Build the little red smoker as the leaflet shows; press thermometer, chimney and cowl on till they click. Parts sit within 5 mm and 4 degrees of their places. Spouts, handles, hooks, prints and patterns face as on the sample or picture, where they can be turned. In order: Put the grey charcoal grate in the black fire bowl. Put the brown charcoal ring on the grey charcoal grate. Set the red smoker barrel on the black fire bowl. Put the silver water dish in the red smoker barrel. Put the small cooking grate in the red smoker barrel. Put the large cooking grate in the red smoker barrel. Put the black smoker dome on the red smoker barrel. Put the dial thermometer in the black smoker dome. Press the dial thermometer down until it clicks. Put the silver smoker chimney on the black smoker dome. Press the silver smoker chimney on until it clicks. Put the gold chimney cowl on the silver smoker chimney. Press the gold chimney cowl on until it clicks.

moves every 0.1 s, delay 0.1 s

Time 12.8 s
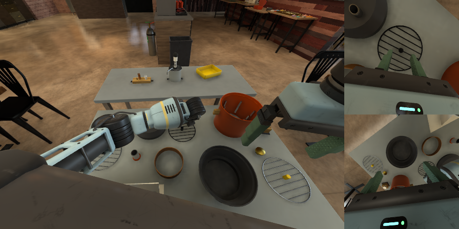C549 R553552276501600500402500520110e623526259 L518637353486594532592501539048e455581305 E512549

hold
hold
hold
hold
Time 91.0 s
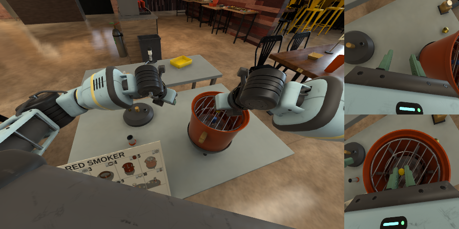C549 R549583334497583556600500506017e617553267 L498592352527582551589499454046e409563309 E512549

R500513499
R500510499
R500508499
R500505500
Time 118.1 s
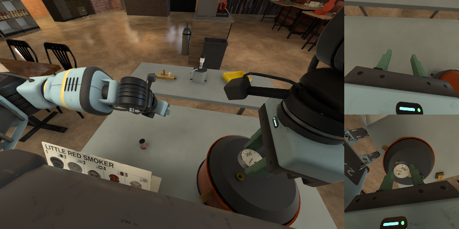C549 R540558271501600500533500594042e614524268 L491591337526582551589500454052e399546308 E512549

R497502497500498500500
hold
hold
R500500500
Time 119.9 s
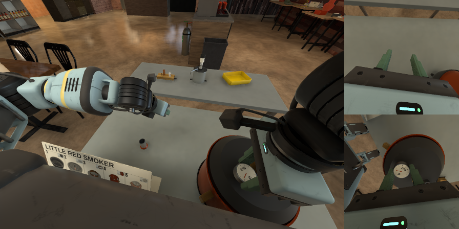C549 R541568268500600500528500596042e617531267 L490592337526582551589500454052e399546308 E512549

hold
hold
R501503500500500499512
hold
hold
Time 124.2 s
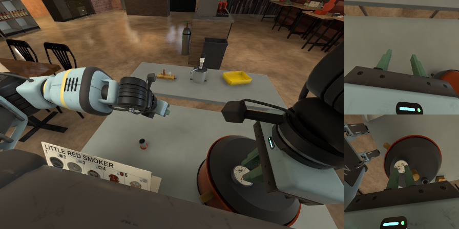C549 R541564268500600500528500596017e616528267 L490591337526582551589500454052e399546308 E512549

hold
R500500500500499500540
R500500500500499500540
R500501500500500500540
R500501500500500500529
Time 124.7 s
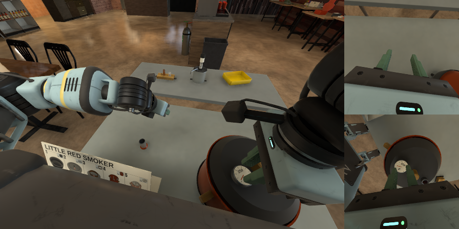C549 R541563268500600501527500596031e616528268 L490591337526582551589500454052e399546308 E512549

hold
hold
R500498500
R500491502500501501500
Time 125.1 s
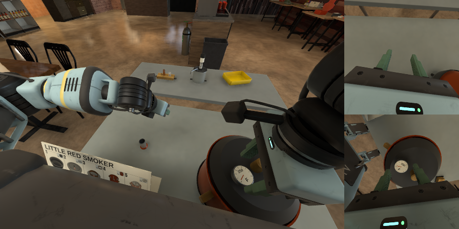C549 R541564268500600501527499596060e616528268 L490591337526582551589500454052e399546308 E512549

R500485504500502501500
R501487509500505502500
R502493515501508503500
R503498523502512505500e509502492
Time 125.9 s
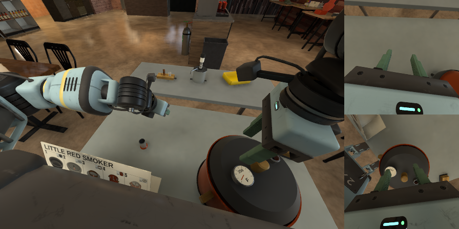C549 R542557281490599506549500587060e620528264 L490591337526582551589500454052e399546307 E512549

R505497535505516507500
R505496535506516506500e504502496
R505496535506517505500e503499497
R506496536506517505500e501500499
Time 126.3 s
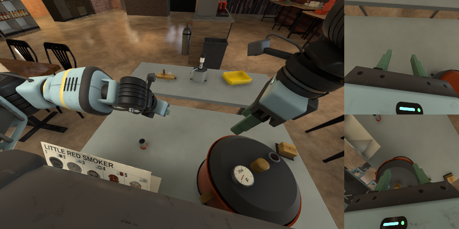C549 R544556296483597516569500572060e622530262 L490591337526582551589500454052e399546307 E512549

R506497536507517505500e501503500
R506495536508517505500e499500501
R506496535507516504500
R506496535507516503500
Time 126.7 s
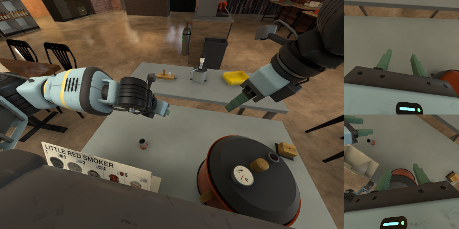C549 R547554312481593531586500552060e622530262 L490591337526582551589500454052e399546308 E512549

R506496535508517503500
R507496535509517503500
R508497534509516502500
R507497532508515502500
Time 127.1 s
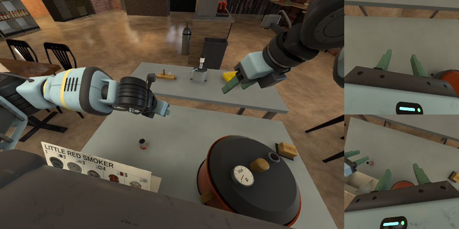C549 R550552327486588545596500529060e619531265 L490591337526582551589500454052e399546308 E512549

R506498528507514501500
R505498522505511500500
R503499514504507500500
R502499507
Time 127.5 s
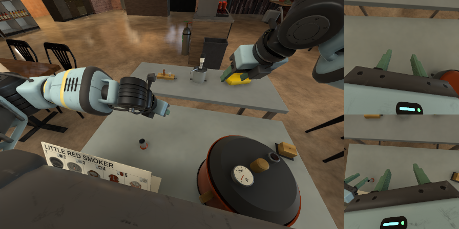C549 R552551339495583555600500509060e616531268 L490591337526582551589500454052e399546307 E512549

R501500502501501500500e500496499
hold
hold
hold
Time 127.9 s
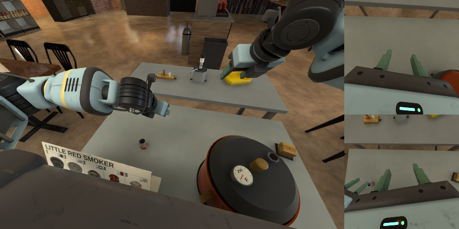C549 R553551341497582557600500506060e616530268 L490592337526582551589500454052e399546308 E512549

hold
B499501498
B497505491
B494511481
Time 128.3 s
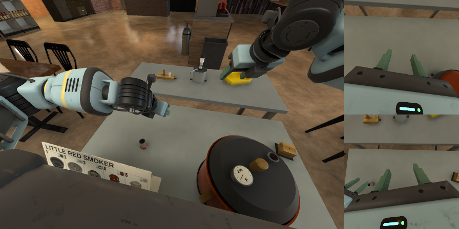C549 R553552341497582557600500506060e615530268 L490592337526582551589500454052e399546308 E512549

L499500499 B491518470
B488523461
B486528454
B484532448
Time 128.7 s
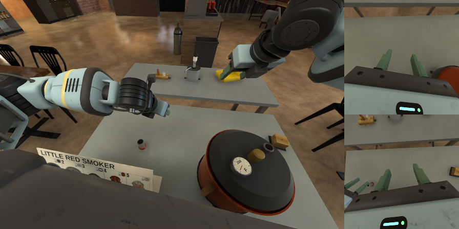C549 R553552341496582557600500506060e615530268 L490592337526582551589500454052e399546308 E512549

B483535443
B482536440
B482536439
B483536439
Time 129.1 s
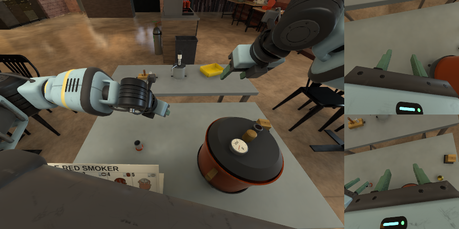C549 R553552341496582557600500506060e616530268 L490592337526582551589500454052e399547308 E512549

B483535442
B484532446
B486528452
B488524459
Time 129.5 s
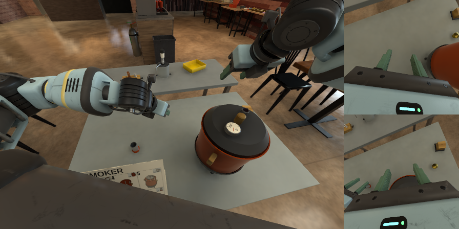C549 R553552341497582557600500506060e616530268 L491592337526582551589500454052e399547308 E512549

B490519468
B493513478
B496507487
hold
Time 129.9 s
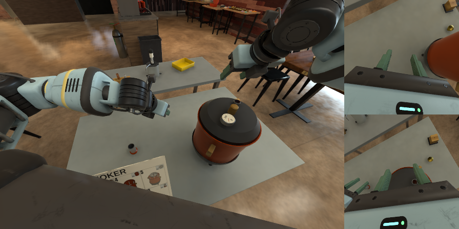C549 R553552341497582557600500506060e616530268 L491592337526582551589500454052e399547308 E512549

hold
hold
hold
hold
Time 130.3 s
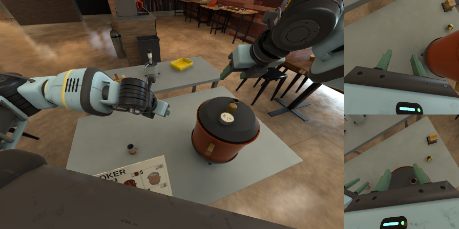C549 R553552341497582557600500506060e615530268 L490592337526582551589500454052e399546308 E512549

R511503497500502500500 L495505498499503501508
R524507495500505500500 L489512495498507501500
R536512492500508500500 L480522491496511502500
R543517490500509500500 L471531488495514503500
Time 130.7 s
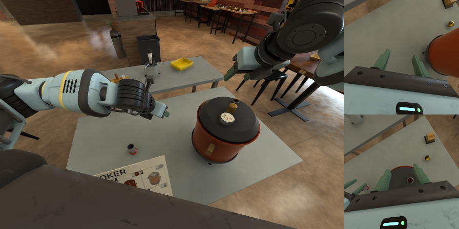C549 R558553340499582557600500502060e618531266 L488594336528583549587500450060e396547306 E512549

R547522490500510500500 L466535486495515503500
R548526489500511500500 L464536485496515504500
R549529489500511500500 L462538485496515504500e470503472
R547530489500510500500e519511470 L463537485496515504500e473501473
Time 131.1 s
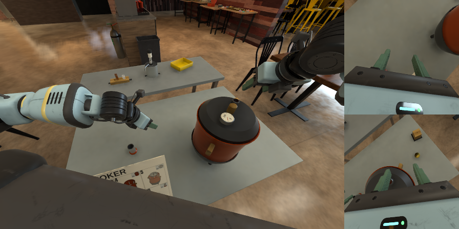C549 R577562336507582557599500487060e629537254 L474609331533587536574500433060e381551295 E512549

R546530490500510499500 L463536486496515504500e477501474
R546530490500511499500 L462537486496515505500
R546531489500511500500 L463535486497514505500
R546532489500510500500 L465532486498513505500
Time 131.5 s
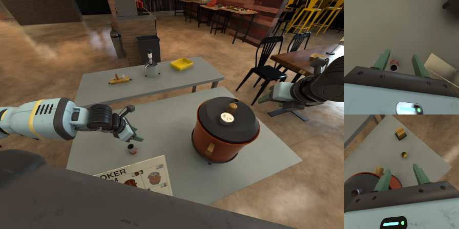C549 R598575332516582555596500472060e636542241 L458625325534591523557500418060e371552284 E512549

R544528490500510500500 L472525489498511504500
R539525491500509500500 L479519492498508503500
R529519493500507500500 L488511496499505502500
R520513495500505499500 L494506498
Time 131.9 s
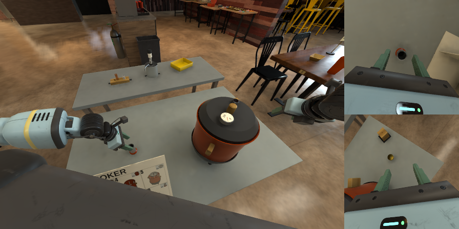C549 R616588328524582552591500458060e640547231 L446636320532594515543500410060e367553278 E512549

R510506498 L498502499500501500500
hold
R500499500 L499500500
hold
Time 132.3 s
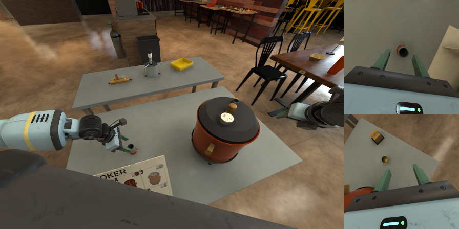C549 R622591326527582551589500454060e641548228 L444638319532594514541500409060e366553277 E512549

hold
R500500500
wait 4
R500500501 L501500501
hold
L501500500
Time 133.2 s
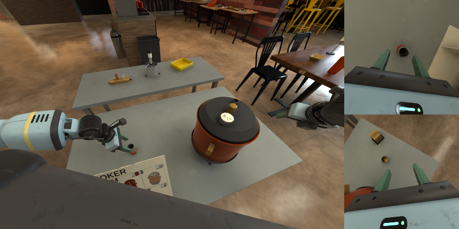C549 R622591326527582551589500454060e641547228 L444638319532594514541500409060e366553277 E512549

hold
hold
L502510499
L505519499
L506524499499500500500
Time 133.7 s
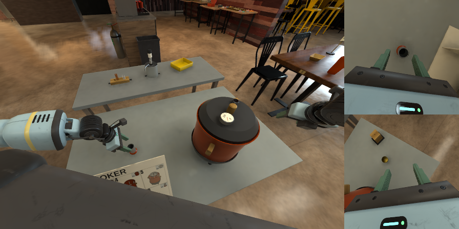C549 R622591327527582551589500454060e641548228 L445639319532594514541500409060e367554278 E512549

L506524500
L504521500e508507510
L503516500
L502510501
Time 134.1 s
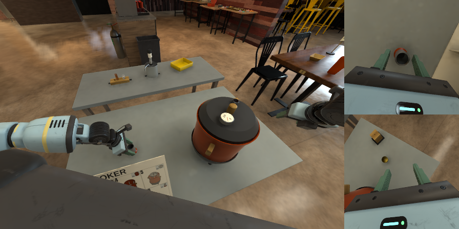C549 R622591326527582551589500454060e641547228 L447649319532594513541499409060e371558282 E512549

L501506500
L501503500
hold
hold
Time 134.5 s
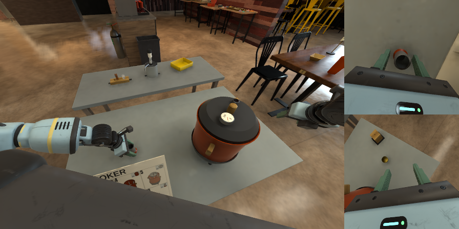C549 R622591326527582551589500454060e641547228 L448652319532594513541499409060e372559283 E512549

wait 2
L500500500500500500460
L500500500500500500460
L500500500500500500460
L500500500500500500462
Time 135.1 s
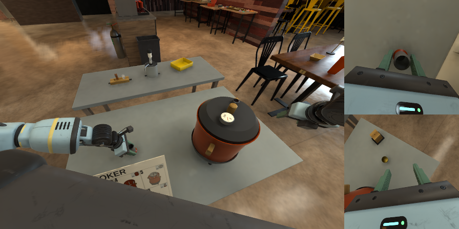C549 R622591326527582551589500454060e641547228 L448652319532594514541499409038e372559283 E512549

hold
hold
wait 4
L500495501
L502486502
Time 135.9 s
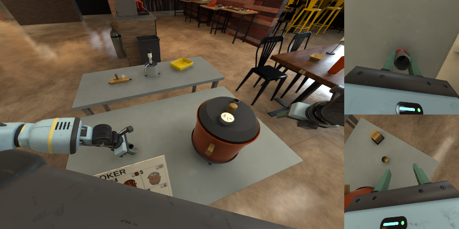C549 R622591326527582551589500454060e641547228 L448652319531594513541499409032e372559283 E512549

L507475506500499500500
L512468509500498500500
L518461512500498500500
L522457513500498500500
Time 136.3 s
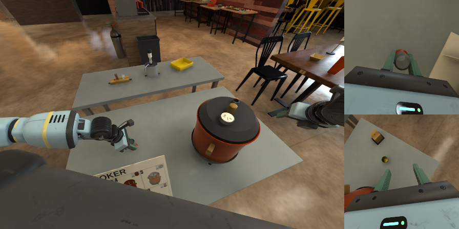C549 R622591326527582551589500454060e641547228 L451641322531594514542499409032e371556283 E512549

L525455513500497500500e511486516
L528455512e514485519
L529455512500498500500e515486519
L530456511500497500500e518487520
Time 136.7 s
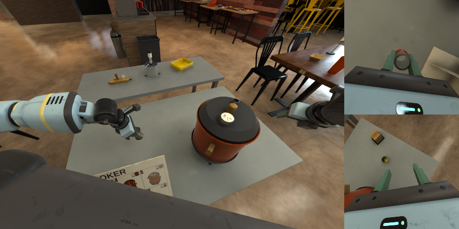C549 R622591326527582551589500454060e641547228 L463621327531594515545500411032e376551290 E512549

L531457510e521486521
L532458510500498500500e525485522
L533458509500498500500e526483521
L535460508500498500500e529483521
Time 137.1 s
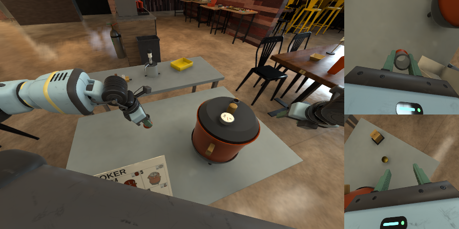C549 R622591326527582551589500454060e641547228 L476603332530594516549500413032e385545299 E512549

L536461508500497500500e531481520
L537463507
L540463506500498499500
L541466505500498499500
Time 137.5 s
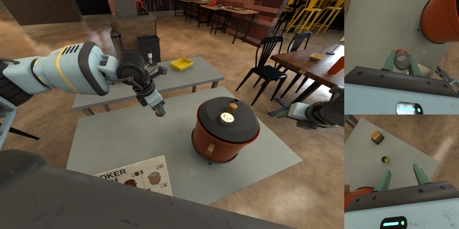C549 R622591326527582551589500454060e641547228 L492586335529594517551500414032e399537308 E512549

L543468504501498500500
L545470503501497500500
L547472502500497500500
L547476501500498500500e547481505
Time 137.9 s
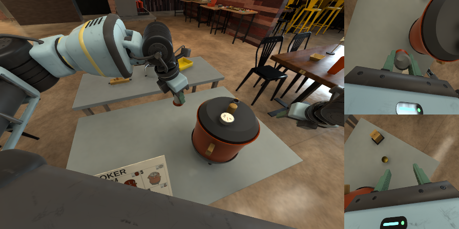C549 R622591326527582551589500454060e641547228 L511573336529594519555500416032e417530314 E512549

L549480499500498500500
L551483498
L552486496500498499500
L552491495501497499500
